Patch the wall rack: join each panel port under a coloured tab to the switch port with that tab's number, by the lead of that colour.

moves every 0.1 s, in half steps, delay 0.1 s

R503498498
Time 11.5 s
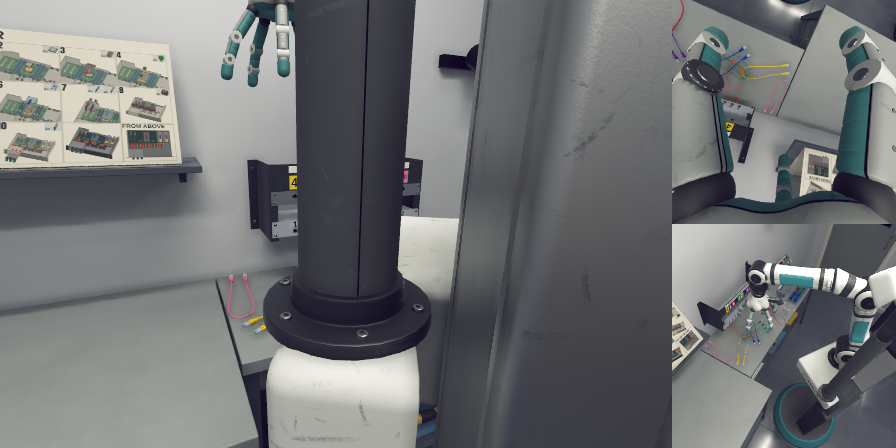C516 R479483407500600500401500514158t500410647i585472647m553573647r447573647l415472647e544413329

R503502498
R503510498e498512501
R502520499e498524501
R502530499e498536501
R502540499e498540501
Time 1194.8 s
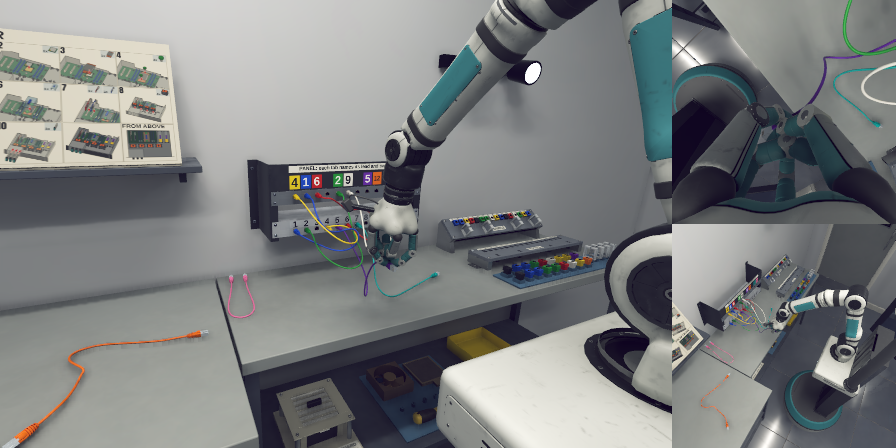C516 R529576429490598517592503538008t500502639i486504615m505514640r493518642l521507590e577452350

R497560492490562507500
R493560490490560507500
R489558488491554508500
R483552482495542511500
R477544477498530511500
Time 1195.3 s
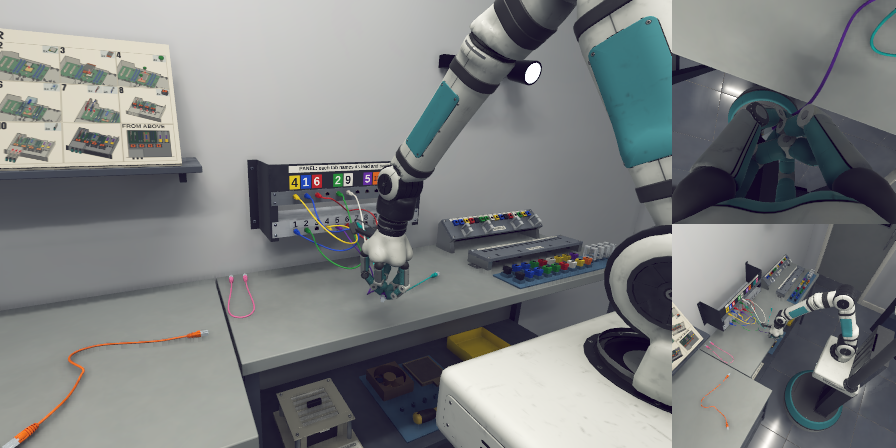C516 R527593427491599513598511483008t500503638i486504615m505514640r493518642l521507590e570457360

R472538473500520510500
R472536473500514510500
R473530477501510509500
R478528481500508507500
R485526486
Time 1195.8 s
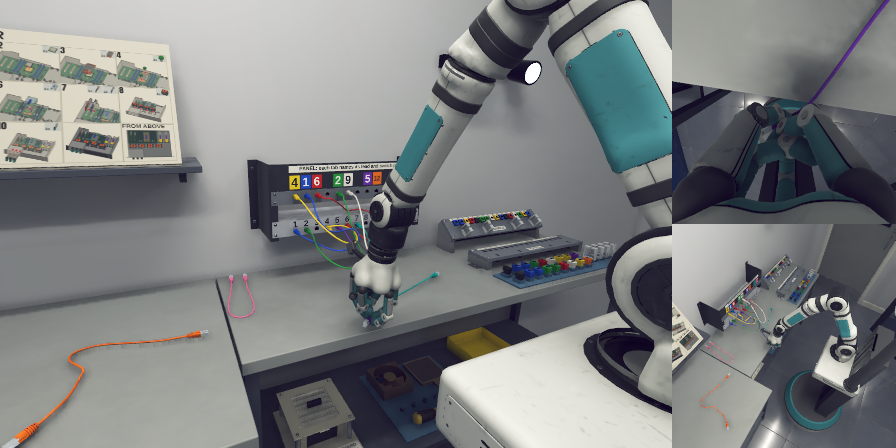C516 R519604421485598514592519465008t500502639i486504615m505514640r493518642l521507590e564460363

R492524488
R493522490501500502500
R494522492
R498514494
hold
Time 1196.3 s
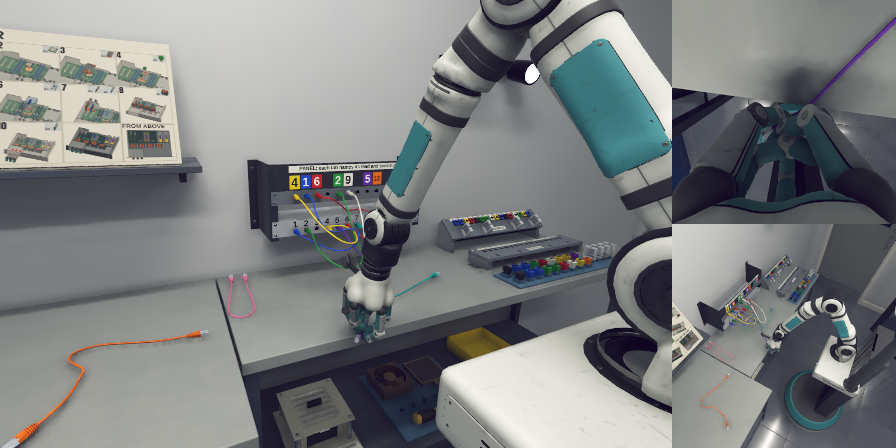C516 R516611418483598515591521463008t500503639i486504615m505514640r493518642l521507590e560463366

hold
hold
hold
R502500503
R502504506
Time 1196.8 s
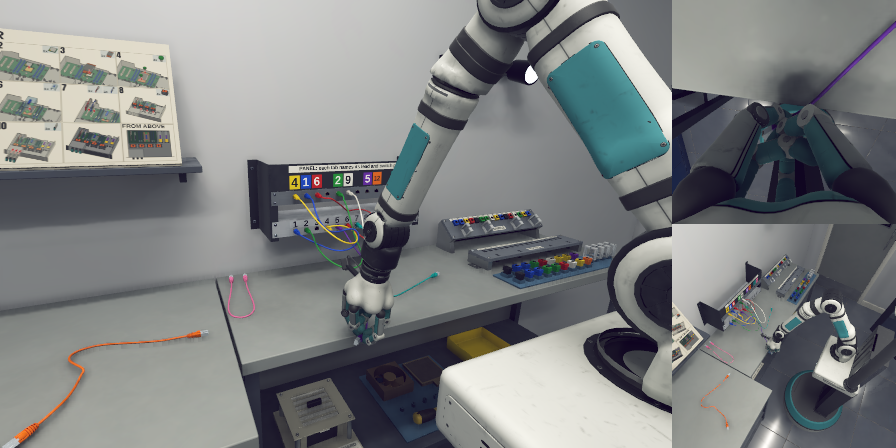C516 R516611417483598515591521463008t500502639i486504615m505514640r493518642l521507590e560463367

R503502505
hold
hold
hold
Rt500486506m504505499r498503499
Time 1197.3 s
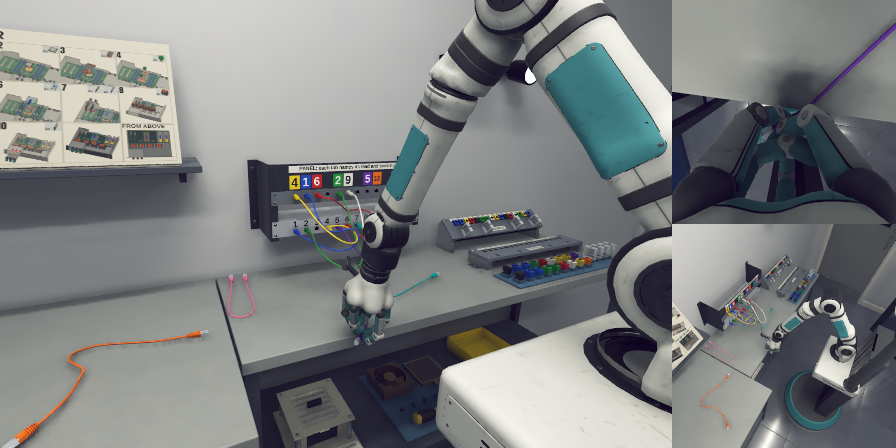C516 R516612418483598515591521463008t500502639i486504615m505514640r493518642l521507590e559464367

Rt500489504m506504500r496501503
Rt500489503m508505502r496497502
Rt500489503m503500503r500494501
Rt500489502m497494500r502494500
Rt500489502m497494501r502495501
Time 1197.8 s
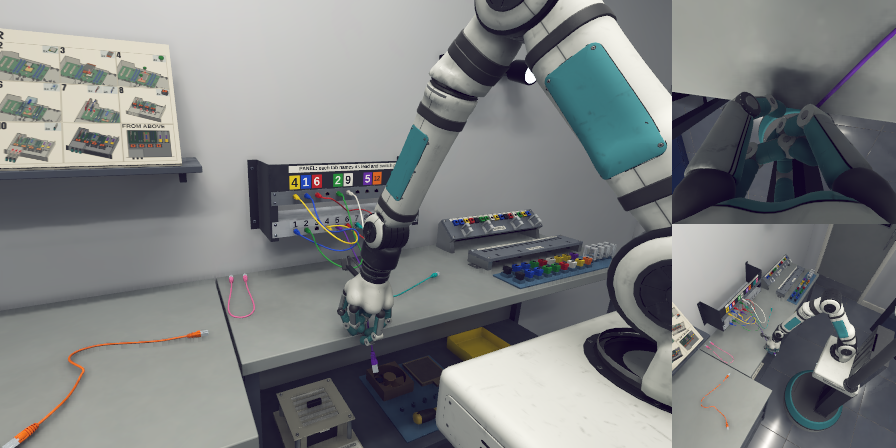C516 R516612418483598515591521463018t500487643i486504615m512517641r490515643l521507590e559464367

Rt500494500m496494500r501497501
Rt500499498m497496501r500499502
Rm498498501r499501502
Rt500500499m500500502
Rt500499501m501501503
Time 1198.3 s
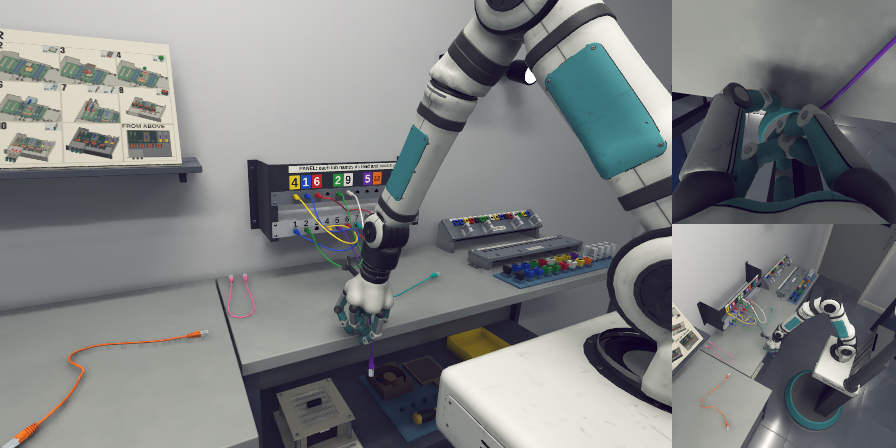C516 R516612418483598515591521463015t500481643i486504615m507510642r491513646l521507590e559464367

Rm502502503
Rt500499502m502502503
Rt500499501
hold
hold
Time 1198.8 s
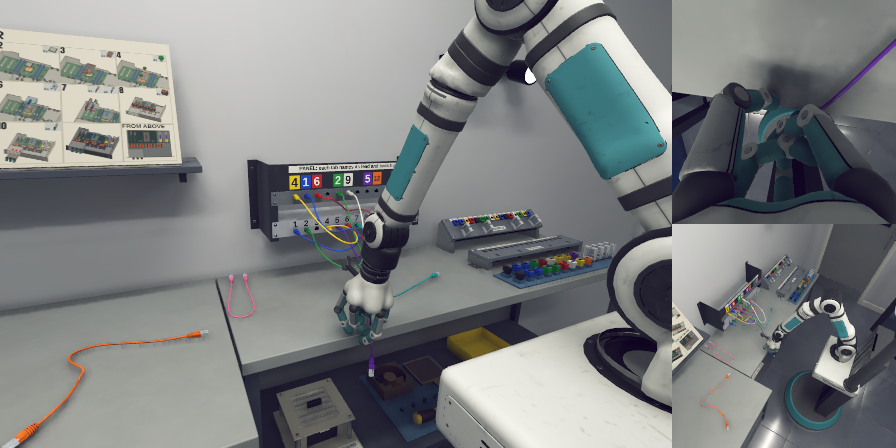C516 R516612418483598515591521463020t500479644i486504615m509513647r490513646l521507590e559464367

R502496499
R503494498
R505488497
R507482496
R509474496
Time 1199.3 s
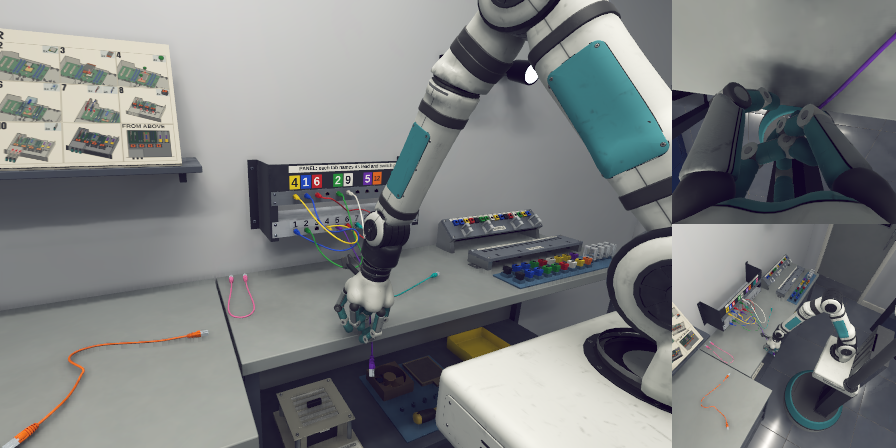C516 R516610418483598515591521463020t500479644i486504615m510513647r490513646l521507590e560463367

R514470495499498503500
R521476495500494507500
R531484496501492512500
R537490497500492514500
R537494497500490514500
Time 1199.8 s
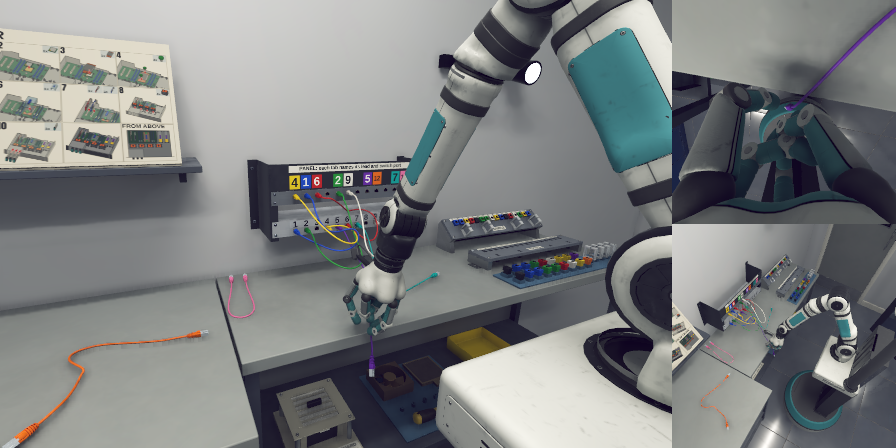C516 R521605417477596514591527467020t500479644i486504615m510513647r490513646l521507590e566459363

R535498498500490514500
R535498498500490514500
R539498497501488516500
R547498497501486519500
R551498497500486522500
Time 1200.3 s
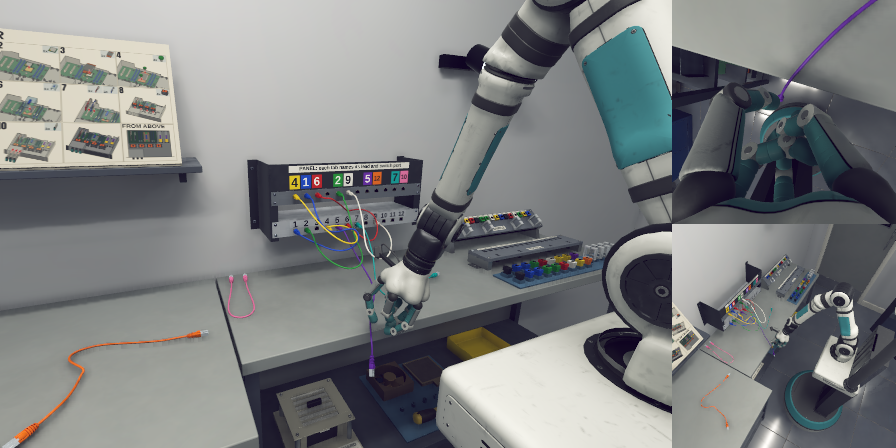C516 R529605417464593511589538475020t500479644i486504615m510513647r490513646l521507590e573458364

R535498498500490514500
hold
hold
hold
hold
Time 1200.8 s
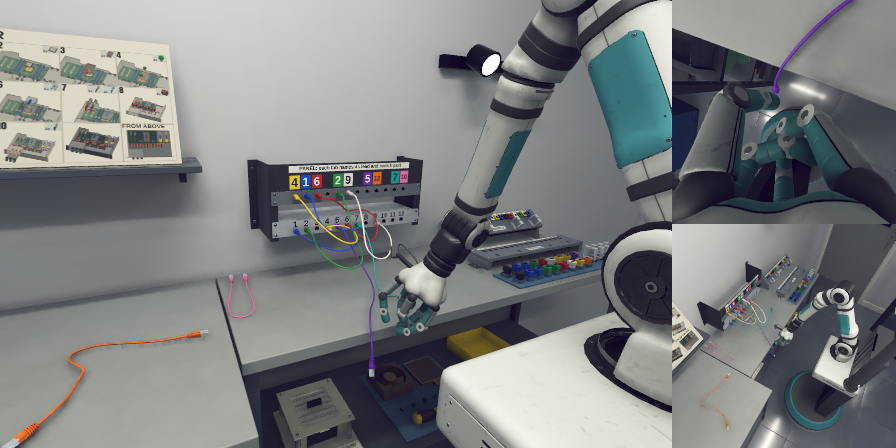C516 R535604417454589508586546481020t500479644i486504615m510513647r490513646l521507590e578458367

hold
Rt500513489i536489532m496495489r504494488l467488550
Rt500509489i598469533m498497487r503496487l405468561
Rt500503491i617463514m502503492r498502492l370457534
Rt500494496i592471491m504505494r496506495l389464500
Rt500494498i545485480m503505497
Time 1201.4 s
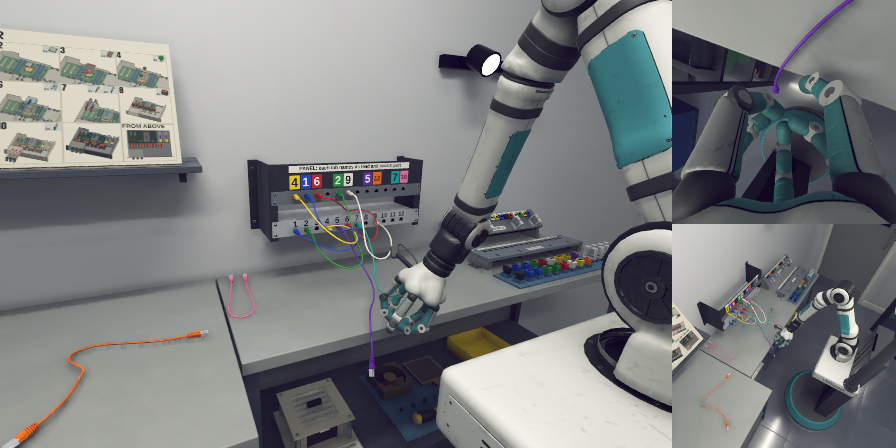C516 R535604417455589508587546481009t500487634i561480654m508510636r493510635l450483654e578458367

Ri516495488r498503498
Ri508497493l491498493
Ri507498494
Ri506498495
hold
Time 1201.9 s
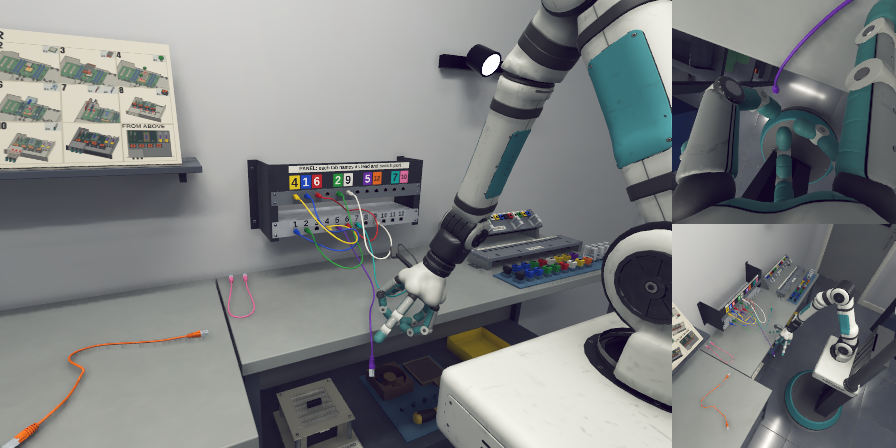C516 R535604417455589508587546481021t500481632i605466636m511515633r489515633l387464629e578458367

Ri504499497
Ri504499497
Ri504499497
Ri504499496
Ri502499498l497499496
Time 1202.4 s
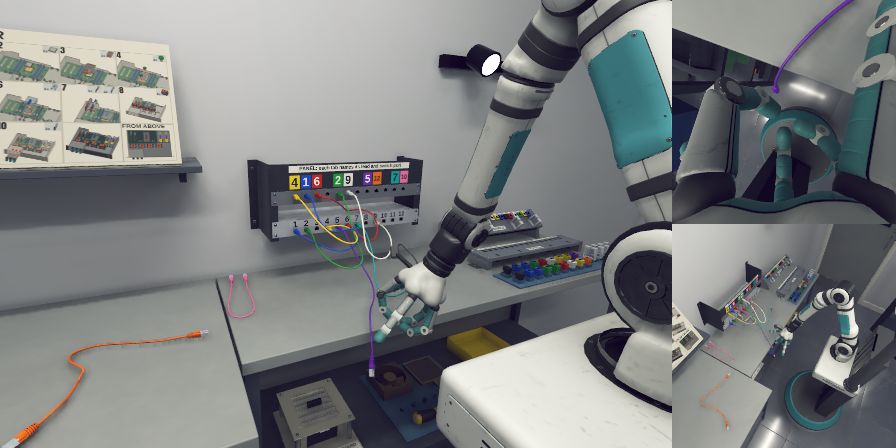C516 R535604417455589508587546481021t500481632i609465633m511515633r489515633l387464629e578458367

Ri492502506l505501505
Ri489503508l517505513
Rl515504512
Ri493503505l518506512
Ri494502503l519506510
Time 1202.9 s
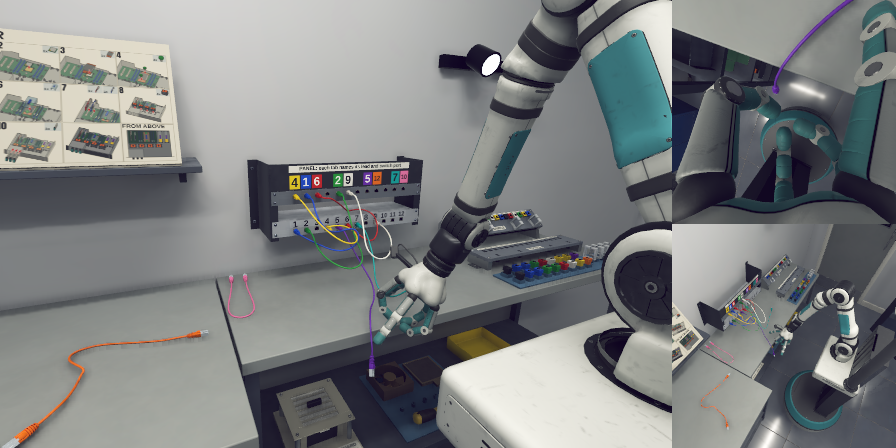C516 R535604417455589508587546481021t500481632i600467639m511515633r489515633l400467640e578458367

Rl519506510
Rl520507508
Rl520507506
Rl521507505
Rl521507503
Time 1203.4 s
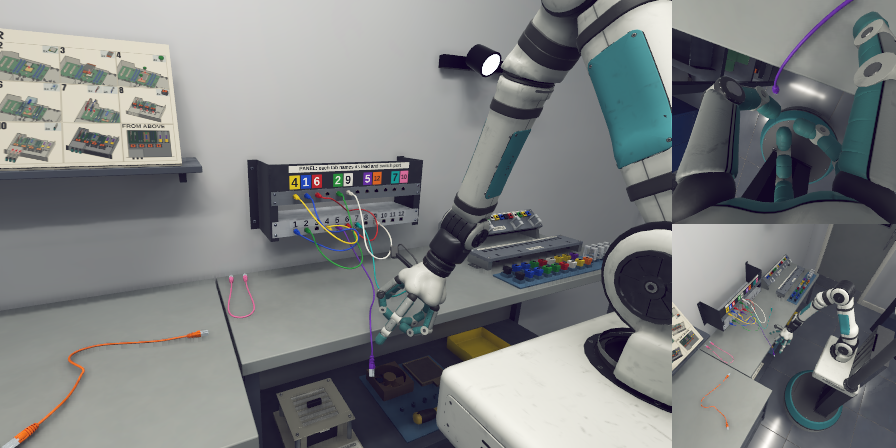C516 R535604417455589508587546481021t500481632i595469641m511515633r489515633l426476652e578458367

Rl521507502
Rl521507500
Ri493502504l521507499
Ri488504505l521507497
Ri480507508l520506496
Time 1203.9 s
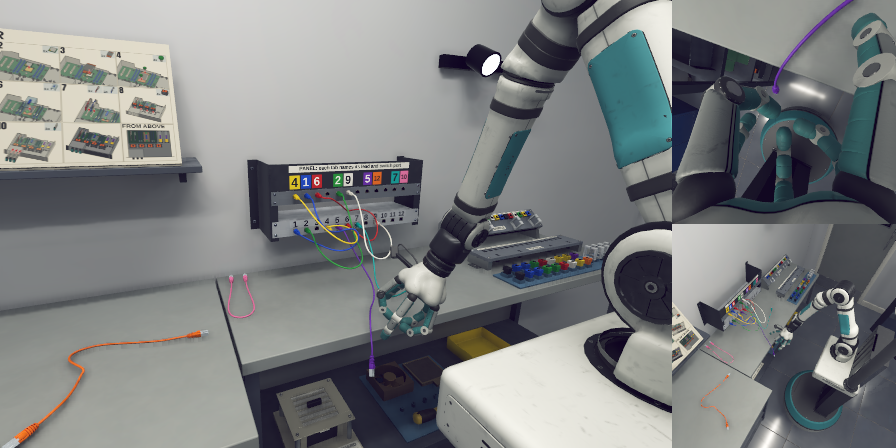C516 R535604417455589508587546481021t500481632i592470643m511515633r489515633l460487655e578458367

Ri480507507l520506494
Ri480507505l519506493
Ri479507504l519506492
Ri479506502l518506490
Ri479506501l517506489
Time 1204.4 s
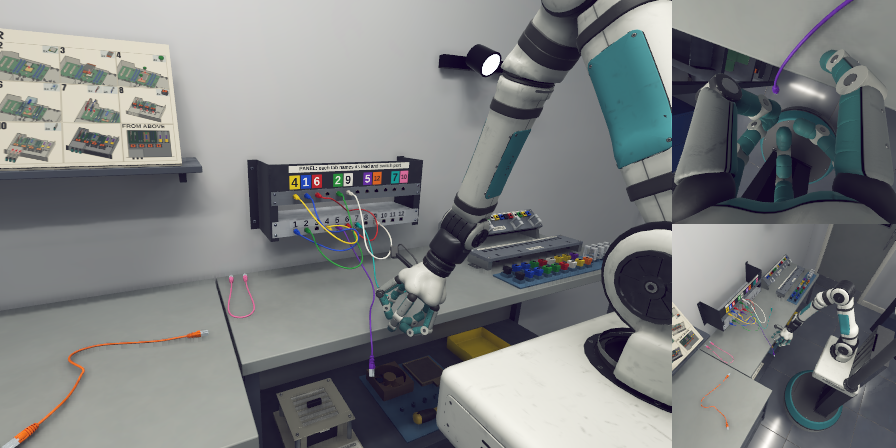C516 R535604417455589508587546481021t500481632i563480652m511515633r489515633l489496646e578458367

Ri480506499l516505488
Ri480507498l515505487
Ri480507496l514505486
Ri481507495l513504485
Ri481506493l510504487
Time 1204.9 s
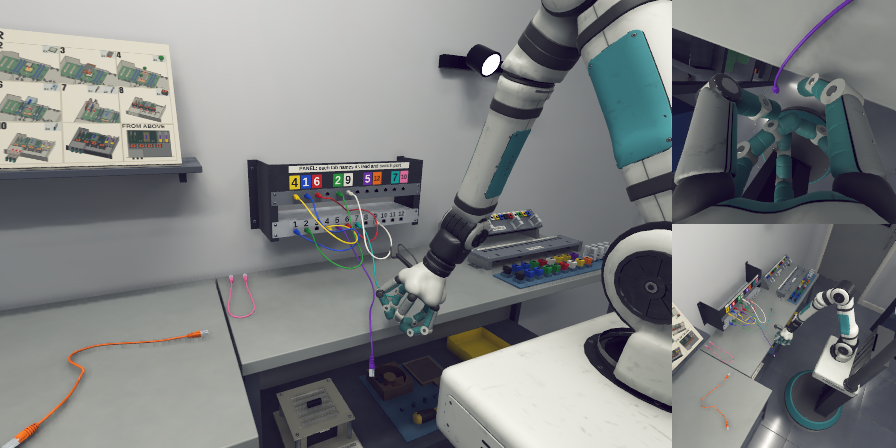C516 R535604417455589508587546481022t500481632i533489650m511516633r489515633l512503628e578458367

Ri482506492l506502489
Ri483506491l503501492
Ri483505490l502501493
Ri484505489l501501493
Ri485505488l501500493
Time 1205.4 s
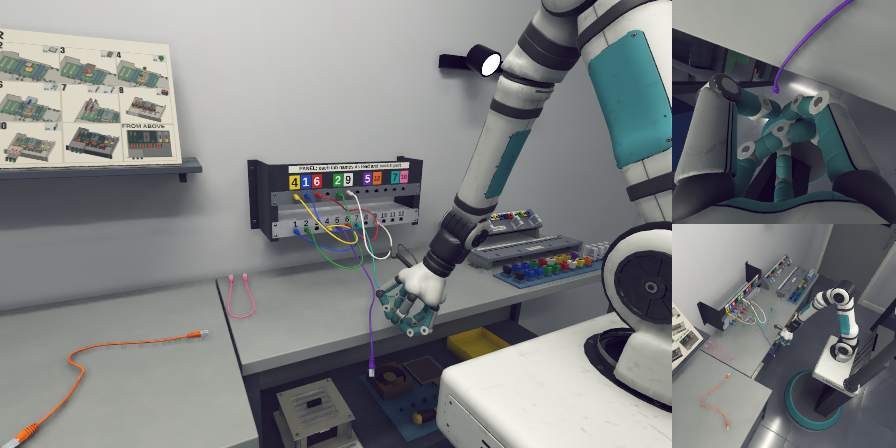C516 R535604417455589508587546481021t500481632i506498638m511516633r489515633l520507612e578458367

Ri486505487l501500493
Ri487504486l500500493
Ri488504485l500500493
Ri489504485l499500494
Ri490504486l499499494
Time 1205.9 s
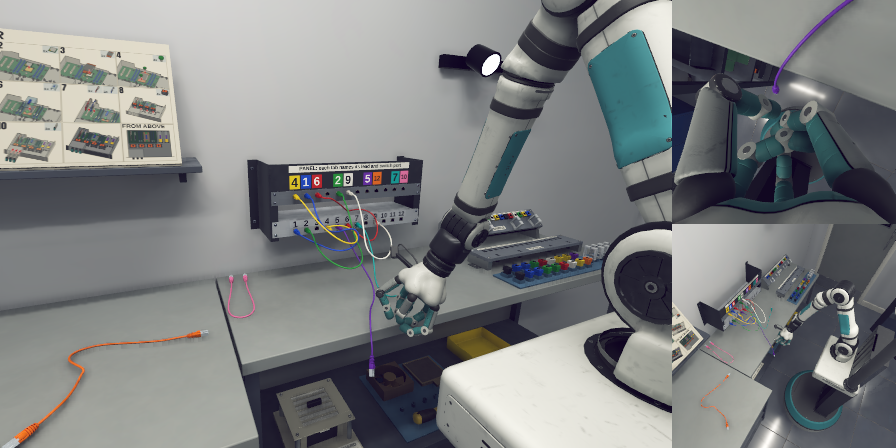C516 R535604417455589508587546481022t500481632i490503623m511516633r489515633l522507599e578458367

R503500498501500502500i492503487l498499496
R507510493502488506500i494502488
R512524485503474512500i495502489
R512530482506468515500
R510528483508468519500
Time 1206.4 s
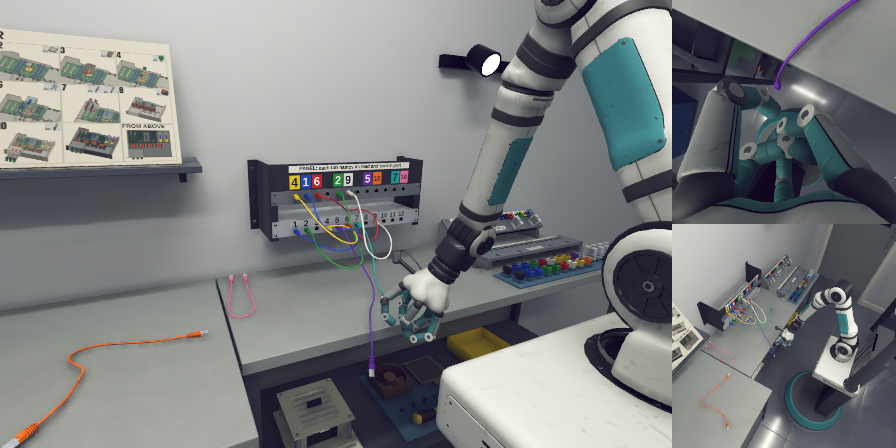C516 R537608414449586504585551492022t500481632i486505615m511516633r489515633l520507590e579460371

R510524486512468521500
R509522489516470523500
R506520491520474523500
R506518494522478521500
R505512497520482518500
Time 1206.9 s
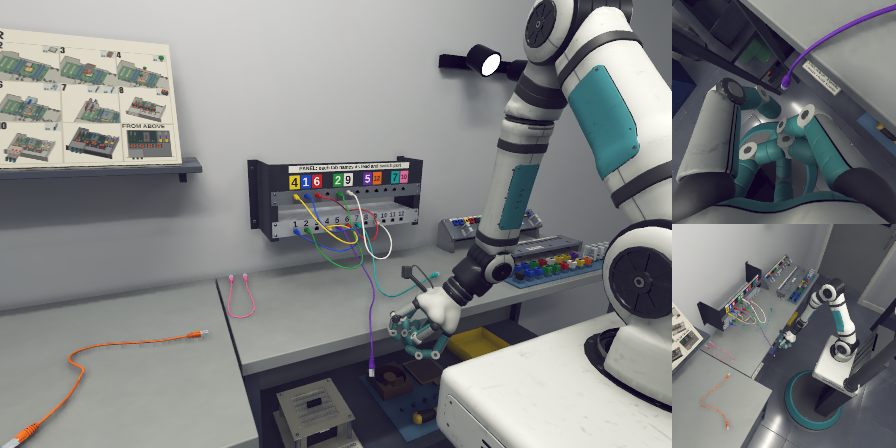C516 R538614411433574499572566522022t500481632i486505615m511516633r489515633l520507590e583469384

R502508499519488514500
R502506499518490512500
R503508498515492512500
R504506502515492512500
R504506502517494510500
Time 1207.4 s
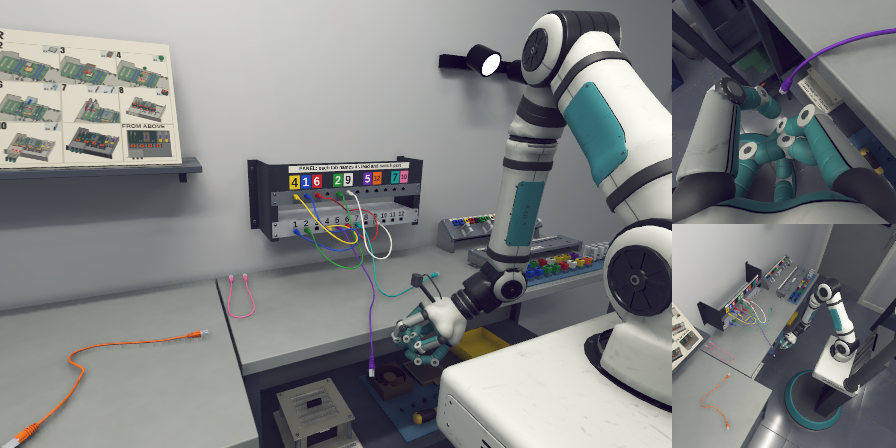C516 R538616412424565502560569539022t500481632i486505615m511516633r489515633l520507590e587475391

R503506501518494509500
R503506501518494509500
R502504503519496507500
R503504505519496507500
R504506502520496508500
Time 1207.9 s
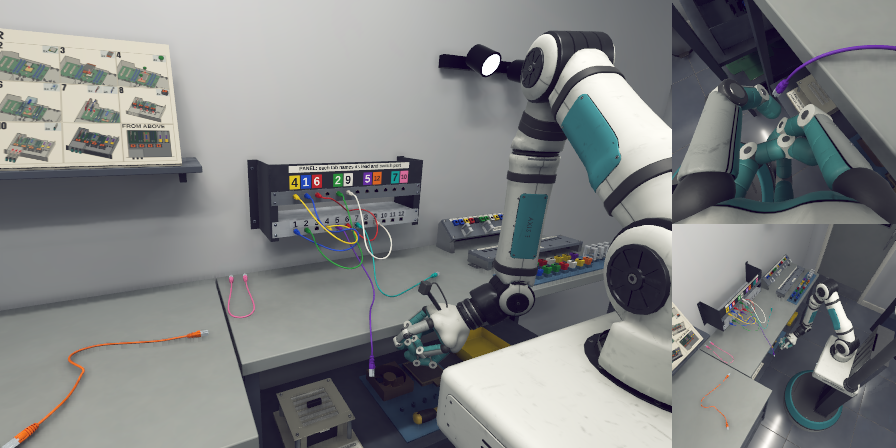C516 R538618413419558509553566554022t500481632i486505615m511516633r489515633l520507590e589480396

R504506502522498507500
R505506504521498505500
R506504506522498504500
R506506506522500504500
R506506506522500504500
